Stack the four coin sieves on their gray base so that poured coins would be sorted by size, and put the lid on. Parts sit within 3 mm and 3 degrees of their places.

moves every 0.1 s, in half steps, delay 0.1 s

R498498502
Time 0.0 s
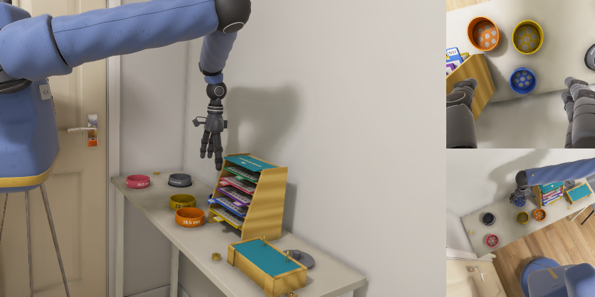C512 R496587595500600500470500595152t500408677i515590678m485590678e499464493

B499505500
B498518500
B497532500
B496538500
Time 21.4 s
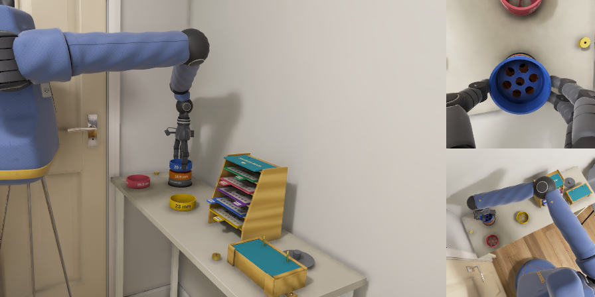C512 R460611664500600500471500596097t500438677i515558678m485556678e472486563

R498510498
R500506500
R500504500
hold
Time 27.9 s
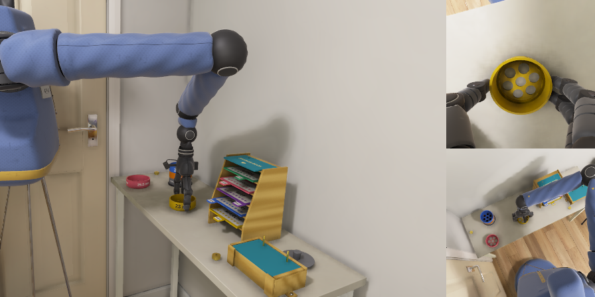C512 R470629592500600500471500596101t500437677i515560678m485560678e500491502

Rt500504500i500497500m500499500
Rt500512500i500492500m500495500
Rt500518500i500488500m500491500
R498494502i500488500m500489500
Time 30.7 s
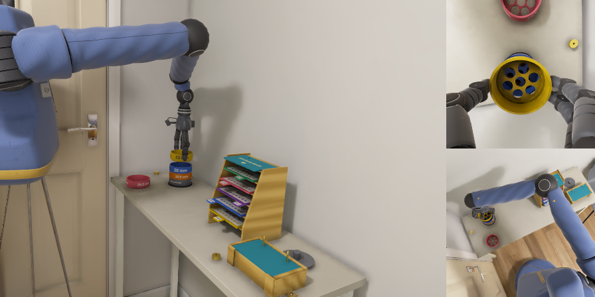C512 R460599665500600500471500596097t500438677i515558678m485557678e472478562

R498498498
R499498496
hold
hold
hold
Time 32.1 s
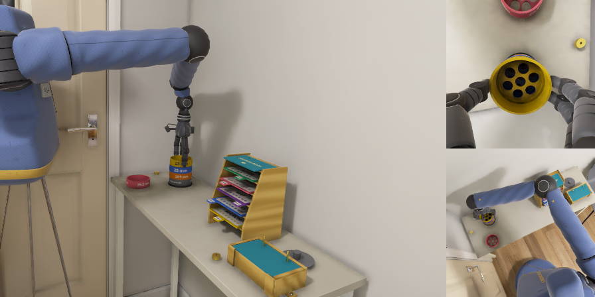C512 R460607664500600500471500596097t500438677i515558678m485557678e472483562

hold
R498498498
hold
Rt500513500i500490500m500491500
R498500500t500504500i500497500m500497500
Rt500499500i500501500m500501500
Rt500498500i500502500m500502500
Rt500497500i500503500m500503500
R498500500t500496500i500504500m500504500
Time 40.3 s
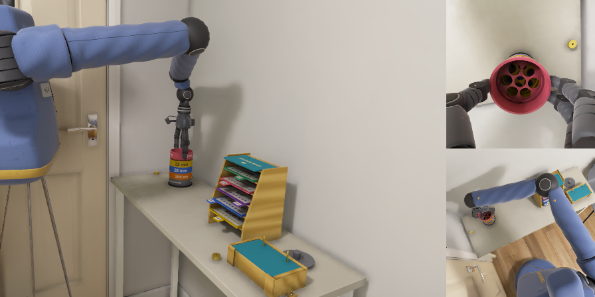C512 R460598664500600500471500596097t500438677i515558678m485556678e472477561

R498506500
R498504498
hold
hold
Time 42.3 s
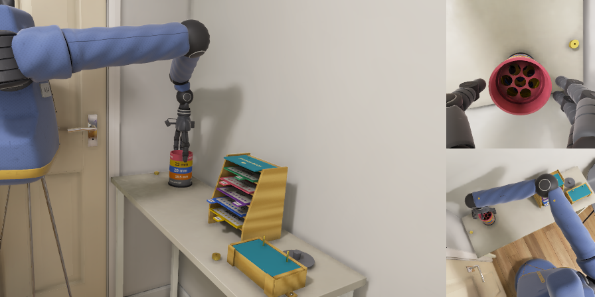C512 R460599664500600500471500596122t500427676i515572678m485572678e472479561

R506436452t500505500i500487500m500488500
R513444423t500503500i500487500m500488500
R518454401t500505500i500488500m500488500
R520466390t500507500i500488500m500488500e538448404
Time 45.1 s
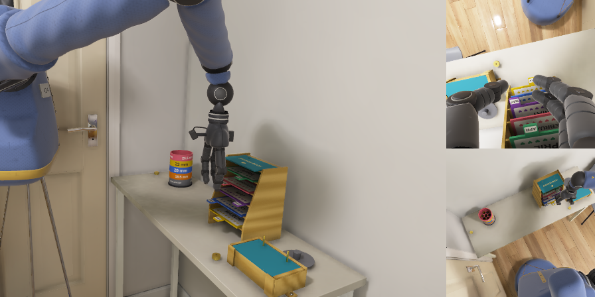C512 R500584518500600501471499596044t500466677i515532678m485533678e479460415

R556512406e469538428
R569518418
R581528429498500500500
R593536451
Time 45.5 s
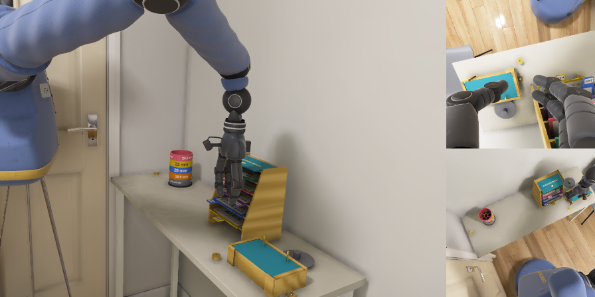C512 R513587495500600501471499596044t500466677i515532678m485533678e472467400

R598542474
R601544496e537520545
R601548512e545522560
R600550526e550526571
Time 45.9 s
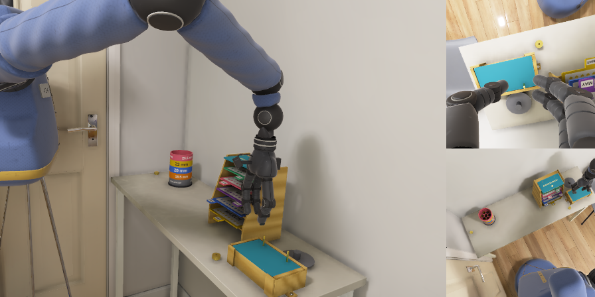C512 R531595487499600500471499596044t500466677i515532678m485533678e477472404

R597552532e553530581
R592550537e551544579
R582550536e544550570
R563548532
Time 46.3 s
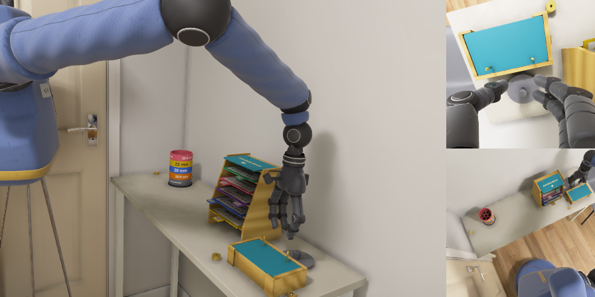C512 R554607493498600500471500596044t500466677i515532678m485533678e487478419

R543542525
R522530519
R507512511
hold
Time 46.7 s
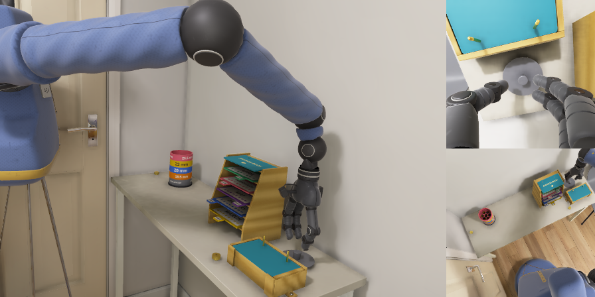C512 R565617497499600500471500596044t500466677i515532678m485533678e492485429

hold
hold
hold
R500496504
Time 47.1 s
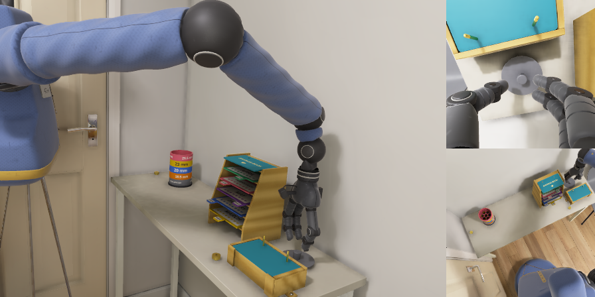C512 R565617498500600500471500596044t500466677i515532678m485533678e492485429

R499496506
R497496506
hold
hold
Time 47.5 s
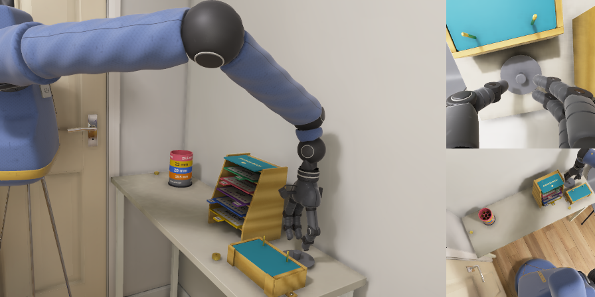C512 R565617498500600500471500596044t500466677i515532678m485533678e492485430

hold
R500514500t500505500i500496501m500496501e504528500
R500530500e506548499
R500542498t500505500i500496500m500496500e508550503
R498538500t500501500i500499500m500499500
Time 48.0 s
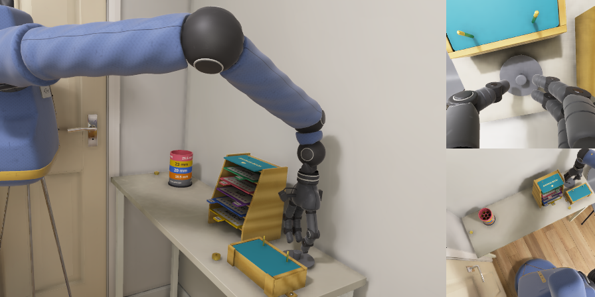C512 R565620498500600500471500596038t500470677i515529678m485530678e493490429

R496528501t500505499i500496499m500496499
R496516501t500502500i500498500m500497500
R498506500t500503499i500497499m500497499
Rt500499500i500499500m500499500
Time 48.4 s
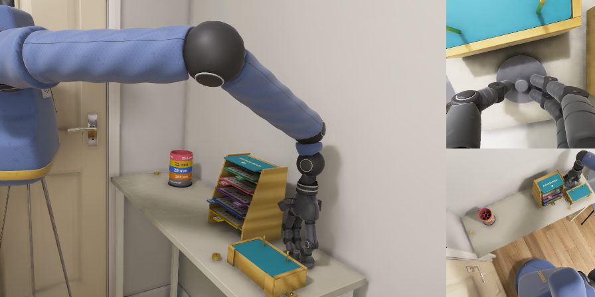C512 R565627498499600500471500596030t500474676i515526678m485527678e494494430

hold
hold
Rt500504500i500496500m500496500
hold
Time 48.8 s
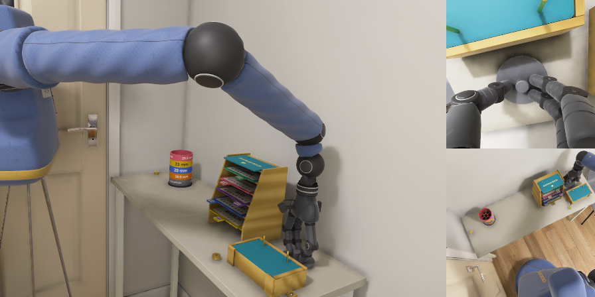C512 R565628498500600500471500596030t500473676i515525678m485526678e494495430

Ri500496500m500496500
Rt500504500i500496500m500496500
Ri500496500m500496500
Rt500504500i500496500m500496500
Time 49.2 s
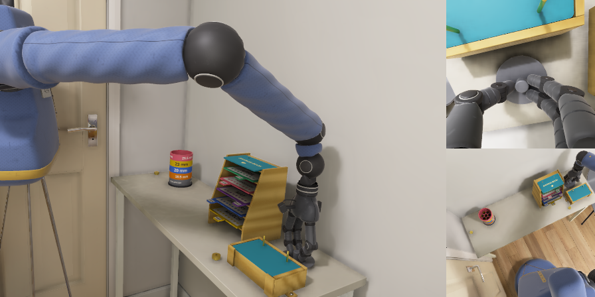C512 R565628498500600500471500596019t500479676i515520678m485521678e494495430

Rt500499500i500501500m500496500
Ri500501500m500496500
Rm500496500
Rm500496500
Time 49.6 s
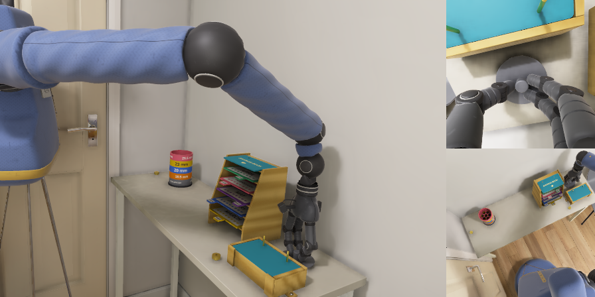C512 R565628498500600500471500596018t500478676i515520678m485516678e494494430

Rm500496500
Rm500496500
Rm500496500
Rm500495500
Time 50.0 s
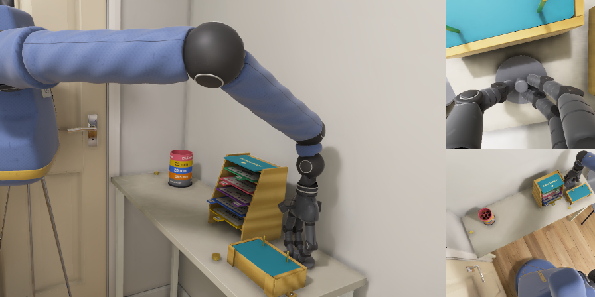C512 R565628498500600500471500596016t500478676i515520678m485512678e494495430

Ri500499500m500499500
Rt500504499i500496499m500498499
Rt500506498i500495498m500497498
hold
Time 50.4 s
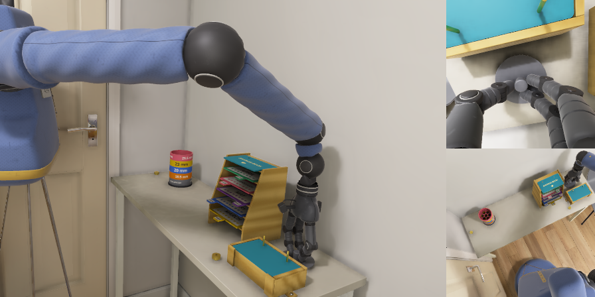C512 R565628498500600500471500596013t500479676i515519678m485509678e494495430

R498484502t500506498i500495498m500496498
R498460504t500507498i500493498m500496498
R497434506t500508497
R495414505i500492498m500496499
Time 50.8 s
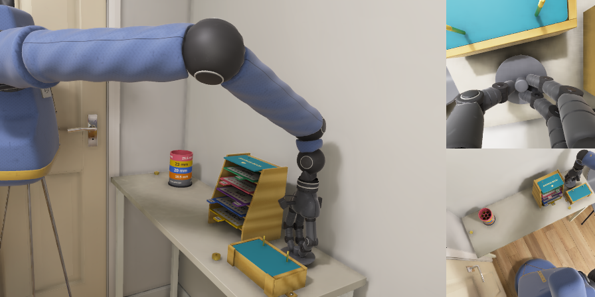C512 R566623498500600500471500596010t500481676i515519678m485507676e493493429

R495398509t500509497i500490497m500495499e494452501
R494390513t500510496i500489496m500494498e493446505
R494386519t500511496i500488496e493448507
R491386521e493450509
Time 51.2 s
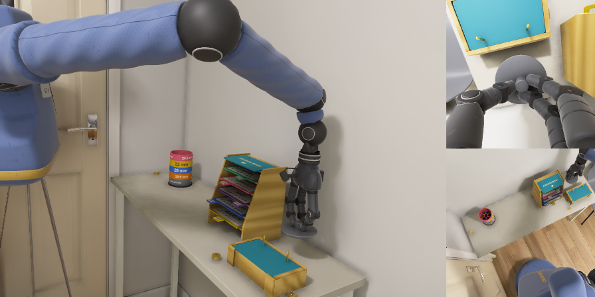C512 R565605500500600500471500596009t500481675i515519678m485506677e491483427

R489386525t500512496i500487496m500495498e494448515
R488388529i500486495e491434523
R483390536e490422533
R481392540e488424535
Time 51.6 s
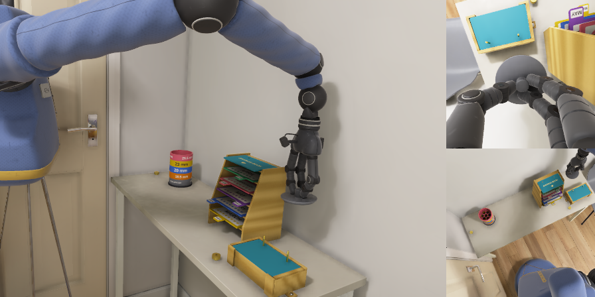C512 R563582504500600500471500596008t500482675i515519678m485506676e488470428

R476398551e487422543
R468410561e488432545
R458426576e494452546
R451446585e496456552
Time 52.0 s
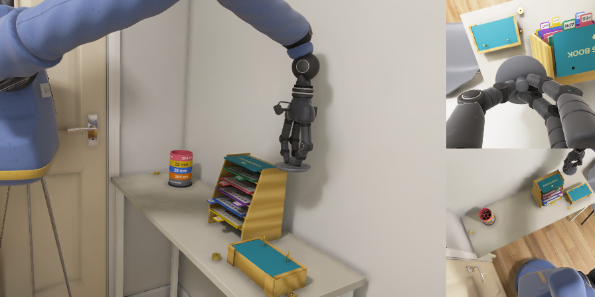C512 R558562515500600500471500596008t500482675i515519678m485505676e485453436

R448464594e496456562
R444482598e503472561
R441498600e511494556
R442506598e516506554
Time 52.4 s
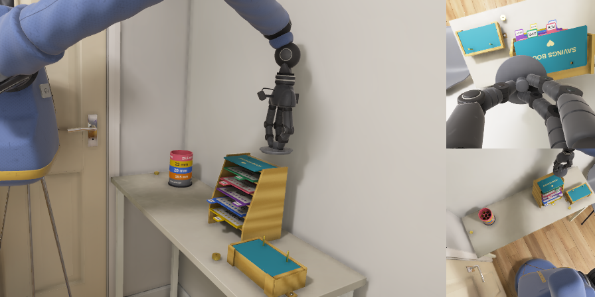C512 R546554536500600500471500596008t500482675i515519678m485505676e484443447

R444510596e517510557
R442512598e517510560
R441508600e514508564
R441506602e512508568
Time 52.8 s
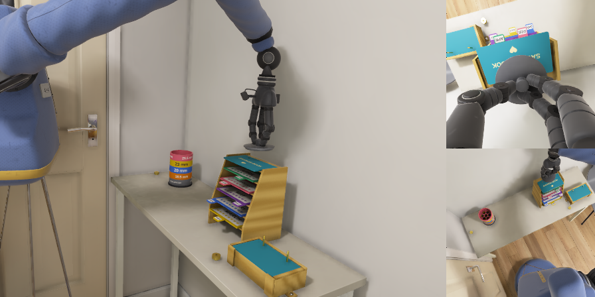C512 R536556553500600499471501596008t500482676i515519678m485505676e486444459

R441504600e510508570
R441504600i500485494e509510572
R442502598e507510573
R442502598e505510577
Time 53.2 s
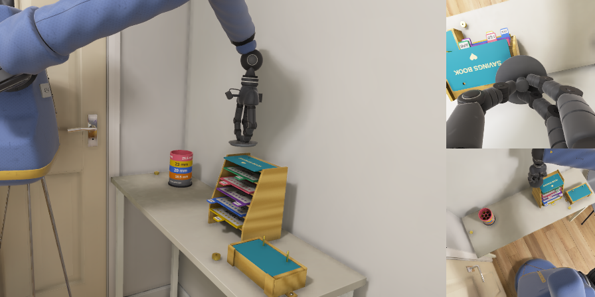C512 R523558577500600500471500596008t500482676i515519678m485505676e488444474

R442502598e500508579
R440504597
R440506595m500496499
R438508595
